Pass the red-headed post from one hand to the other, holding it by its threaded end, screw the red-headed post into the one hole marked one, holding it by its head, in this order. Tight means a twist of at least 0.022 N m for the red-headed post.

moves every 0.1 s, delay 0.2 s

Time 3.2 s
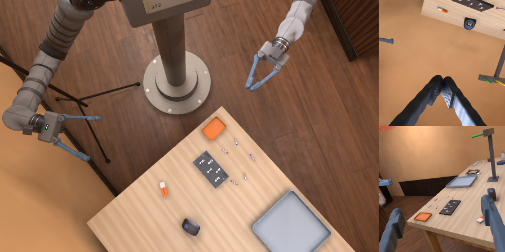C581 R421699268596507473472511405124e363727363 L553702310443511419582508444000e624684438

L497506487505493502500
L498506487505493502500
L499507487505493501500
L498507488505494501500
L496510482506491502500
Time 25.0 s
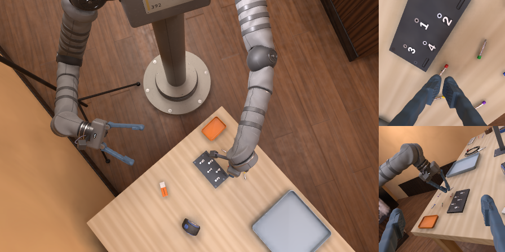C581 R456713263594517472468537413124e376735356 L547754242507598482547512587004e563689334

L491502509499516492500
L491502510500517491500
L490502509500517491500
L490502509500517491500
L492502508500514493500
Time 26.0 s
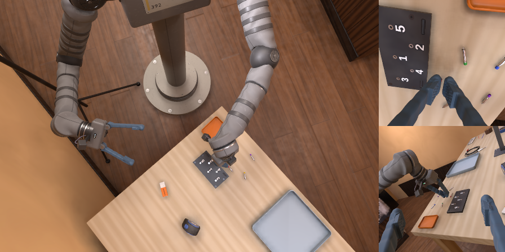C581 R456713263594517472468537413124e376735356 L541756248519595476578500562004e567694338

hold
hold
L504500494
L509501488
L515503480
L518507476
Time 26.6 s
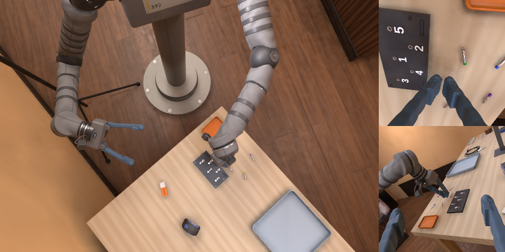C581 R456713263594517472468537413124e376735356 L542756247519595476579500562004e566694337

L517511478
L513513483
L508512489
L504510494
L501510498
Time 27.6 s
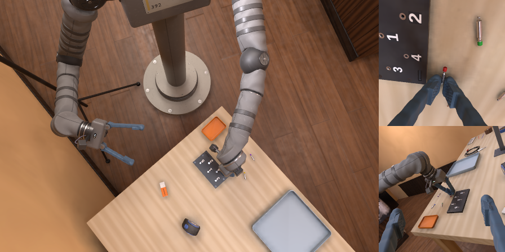C581 R456713263594517472468537413124e376735356 L549763237519595476579500562004e557691334

L500513500
L500520500
L500522500500499500500
L501520500
L501510500
L501500500
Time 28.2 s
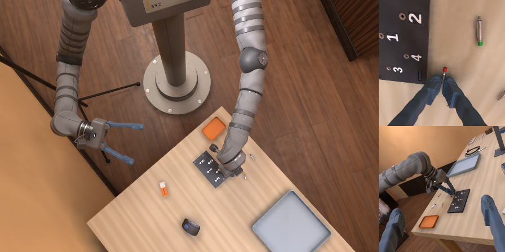C581 R456713264594517472468537413124e376735356 L549763237519595476579500562003e556691333

L500494500
L500491500
L500490500
hold
hold
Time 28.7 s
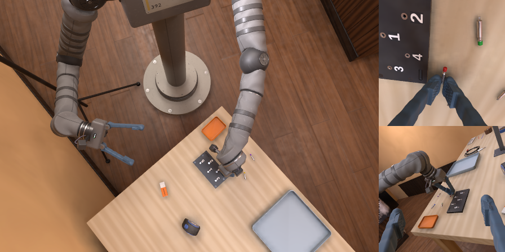C581 R455713263594517472467537413124e376735356 L548761237519595476578500562004e557691333

hold
L500500500
hold
R504502499501500500500 L500497500500499501500
R511505498503500500500 L499493501500496502500
R523509497506501500500 L499489503500489505500
R534514495508502501500 L498488506501482508500
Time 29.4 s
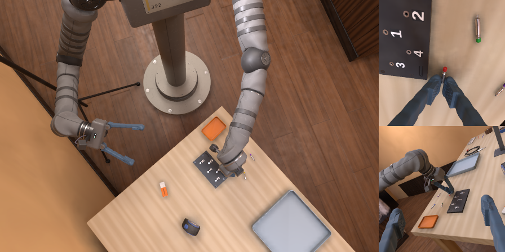C581 R456714263594517472468538413124e376735356 L549760237519595476578500563004e558690334

R542517494510502501500 L498489508501476511500
R546519493511502501500e525509485 L497491509501473512500
R547519493511502501500e528509485 L497493510501472513500e510498502
R547519493511502501500e529508485 L496495511501472513500
R546519493511502501460e529507485 L496496512501472513500
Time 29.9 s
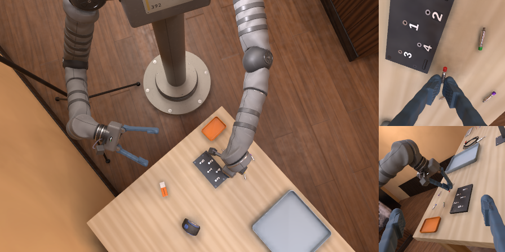C581 R472720261594522473465548420124e385738350 L548755240512597481555509583004e560689334

R547519494511502501460e531506485 L495496512501473513500
R545519493511502501460e531505485 L496497512501473513500
R532514495508502501500 L497498509501481509500
R517508498504501501460
R505502500501500500460
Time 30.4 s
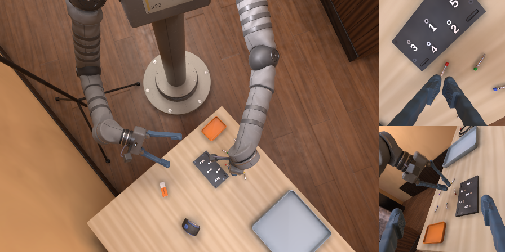C581 R492728258593527475463560429115e397740344 L546754245501599484515515598004e566691336

R501500500500500500460
R500500500500500500460
R500500500500500500472
hold
hold
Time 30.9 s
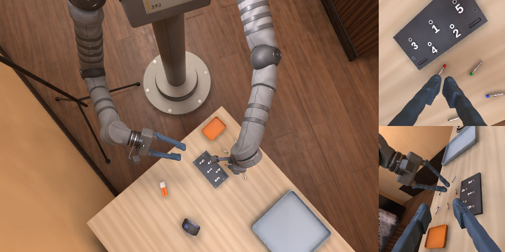C581 R494729258593528475462562431020e398741344 L545753246499599485510515598004e567692337

L501501499500502498500
L501502497500505495500
L502504495501509491500
L502505494502512488500
L504507493502514486500
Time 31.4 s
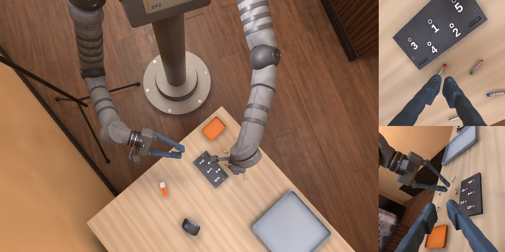C581 R494729258593528475462562431017e398741344 L546754245502599485514514598004e565691336

L503508493501515486500
L503508494501515485500
L503508495501515485500
L502509495501514487500
L502510496501512489500
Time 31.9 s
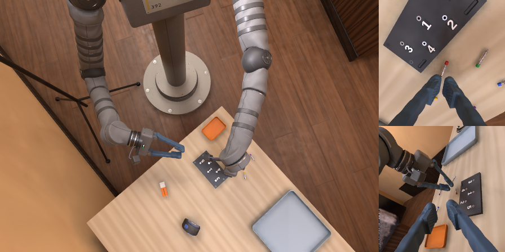C581 R494729258593528475462562431017e398741344 L547757243519597486536507593004e556689332

L502510498501508493500
L501509499
L500510499
L500511500
L500509500
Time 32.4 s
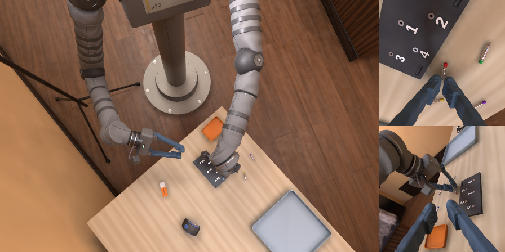C581 R494729258593528475462562431017e398741344 L548761241528595484549500587004e551689332

hold
hold
hold
L500512500
L500519500
L501520500
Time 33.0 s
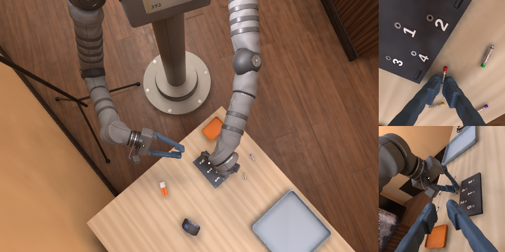C581 R494729258593528475462562431017e398741344 L548763241528595484549500587004e550690332

L501519501500499500500
L501509501
L501498500
L500493497498498501500
L500489492495497502500
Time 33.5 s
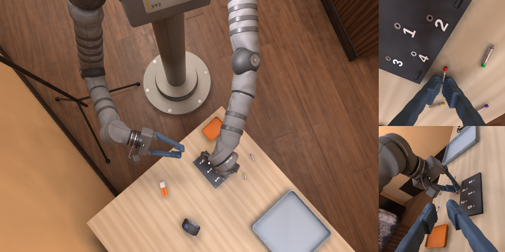C581 R494729258593528475462562431017e398741344 L548763241528595484549500587004e550690332

L499489485492496504500
L499494480490495505500
R500500500 L498498477490495505500
L498500478491495505500
L498501484494497503500
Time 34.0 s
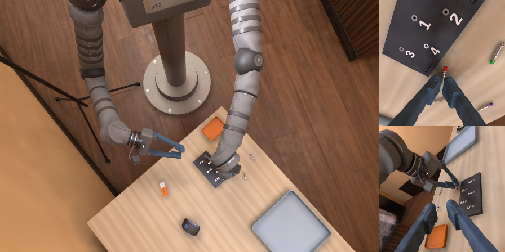C581 R494729258593528475462562431017e398741344 L547760236525594477544510589004e551689331

L499502491
hold
L500502499499500500506
hold
hold
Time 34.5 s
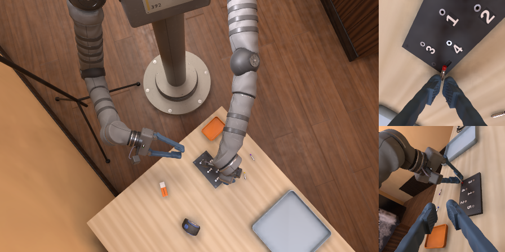C581 R494729258593528475462562431017e398741344 L547760231523593472541517590004e548687331

hold
hold
hold
L500501500499499497500
L500502499497498493500
L499503499496498492500
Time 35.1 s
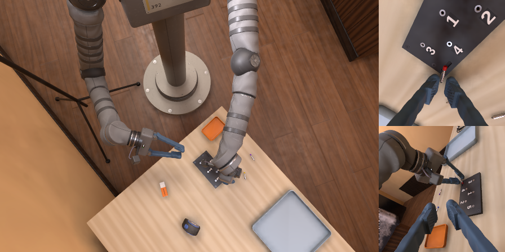C581 R494729258593528475462562431017e398741344 L547761231523593471541517590010e548688331

L499503499496499493500
hold
hold
hold
hold
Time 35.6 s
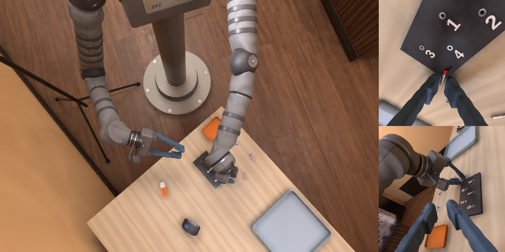C581 R494729258593528475462562431017e398741344 L547762231532589468541518590010e547690331

L500500500500500500490
hold
hold
hold
hold
hold
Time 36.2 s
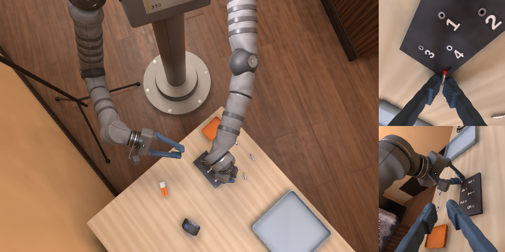C581 R494729258593528475462562431017e398741344 L547762231532589468541518590005e547690332

hold
hold
L500498500
L500495500
L500491500
L500489500
L501492500
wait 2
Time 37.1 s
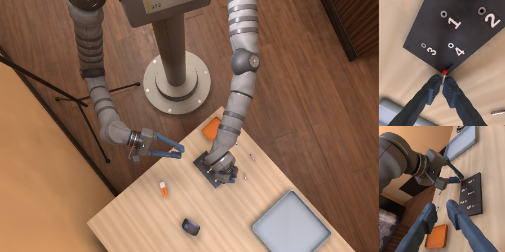C581 R494729258593528475462562431017e398741344 L547759231532589468541518589005e549689331

L500499500
hold
hold
R505503498501500500500 L499494502501497502500
R510506497503501500500 L498489505501493504500
R518510494505501501500 L495486510501486509500
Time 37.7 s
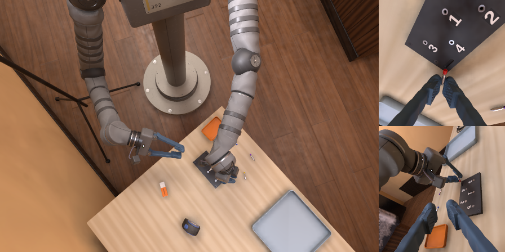C581 R494730258593528475462562431017e399741344 L547758231532589468540518590005e549689331

R523512493507501501500 L493488515501479513500e510494500
R527514491508501501500 L491491518501474516500
R528515491509502501500 L491494519502472518500
R528515491508502501500 L490497521502472519500
R528515492508502501500 L490499521502472518500
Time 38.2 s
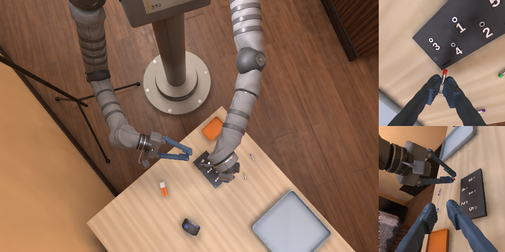C581 R504735255592532477461568438017e406740339 L544753237523595477509522597005e554688332

R528515492508502501500 L490500521502473518500
R529514492508502501500 L489501521502473518500
R527514493508502501500 L490502521502473518500
R525512493507501501500e524497491 L490502520502472518500
R522511495507501501500 L489502520502472518500
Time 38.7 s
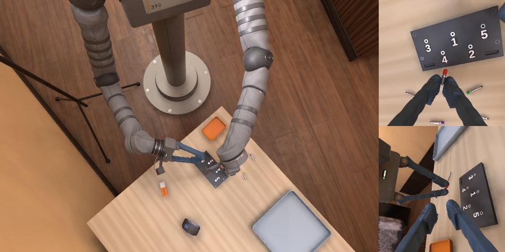C581 R516741251591535478459575448017e416739335 L539753246505599484464516592005e562693336

R519508495506501501500 L490503519502473518500
R515507497 L491503517502477515500
R510505497503501501500 L493502513501482512500
R506503499 L495501508501489508500
hold
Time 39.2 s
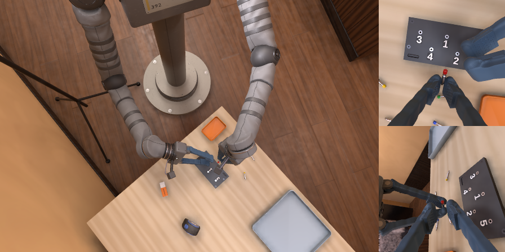C581 R524745249590538480457578454017e423738332 L535754253487598484431502572005e570701342

hold
R500500500
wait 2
R503501499
R507502498
R512504497
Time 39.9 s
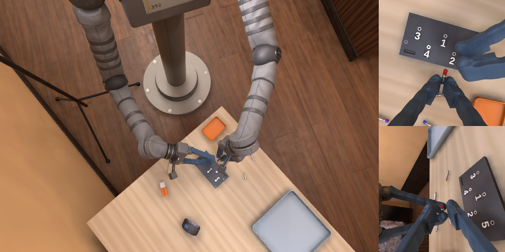C581 R525745249590539480457578455017e424738332 L535754254484597484427499569005e571702343

R515505497
R515505496501500500500
R513504497
R509504498
R506503499
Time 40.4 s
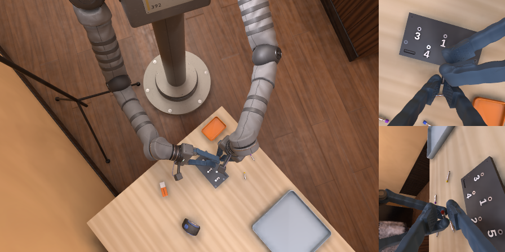C581 R530747248590539481457579455017e428737330 L535754254484597484427500569005e571702343

hold
hold
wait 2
R500499500500500500483
hold
hold
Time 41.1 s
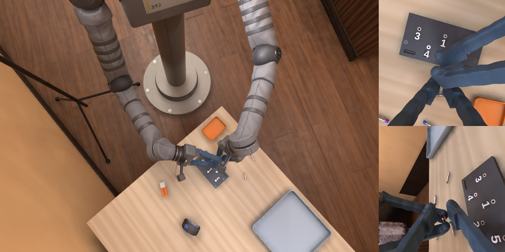C581 R532748248590539481457579456017e430737330 L535754254484597484428499569005e571702343

hold
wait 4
L500500500500500500510
hold
hold
hold
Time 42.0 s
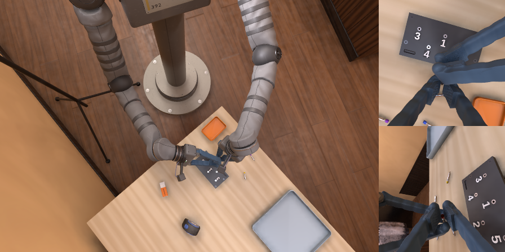C581 R532748248590539481457579456005e430737330 L535754254484597484428499569005e571702343

hold
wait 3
L507494507499500500500
L514487515
L524477527498499501500
L531471535498498502500
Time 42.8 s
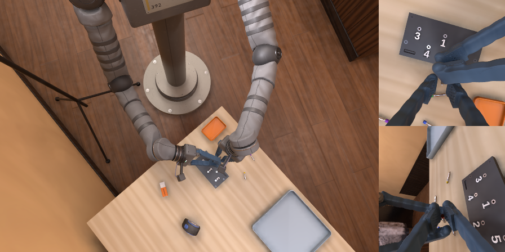C581 R532748248590539481457579456004e430737330 L535753255484597484427500569016e574702345

L535467542498498503500
R500500500499499500500 L537466546498498503500
R499499498496497501500 L537467547498498503500
R498497497492493503500 L536467548498498503540
R496494494487489505500 L536468548498498503540
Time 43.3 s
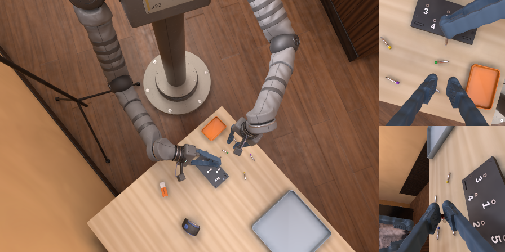C581 R532748248590539481457578455004e429736330 L549740271482596479425501567016e595702360

R493493492483485507500 L536468549499498503540
R491492491479483508500 L536469549499498503535
R491493490478482509500 L536468549499498503500
R491494490478481509500e494477474 L535469550498498503500
R491496489479481509500 L535469550498498503500
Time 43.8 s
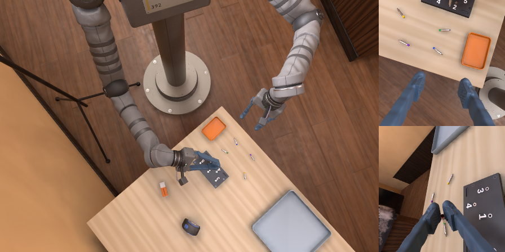C581 R530745245590543489462562431004e425729320 L564727292479594474423501564060e614695381

R490499489479481509500 L535470550498498503500e527477560
R490503489478482509500 L535469550498498503500
R491507490478482509500 L535470550498498503500
R493511492478482509500 L534471549498499503500
R495514495478482509500 L529475542498499503500
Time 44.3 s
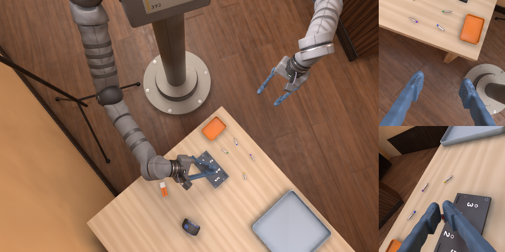C581 R526744240585552498479531407004e424719310 L579714313477592469421501561060e626684407

R496516496479483509500 L523480533499499502500
R498515498485487506500 L514488520
R498514499491493504500
hold
R500504500
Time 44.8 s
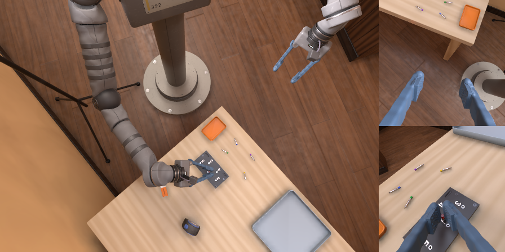C581 R524750238579561501500502400004e425714306 L589705328475591466420500560060e628672426

R500501500500500500500
hold
hold
hold
R501501499501500500500
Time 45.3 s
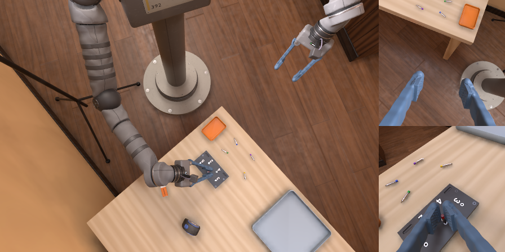C581 R524752238579562501501500400004e425714306 L589705328475591467420500560060e628672426

R501503499502500501500
R501504499
R500505500
R500505500
R500505500
hold
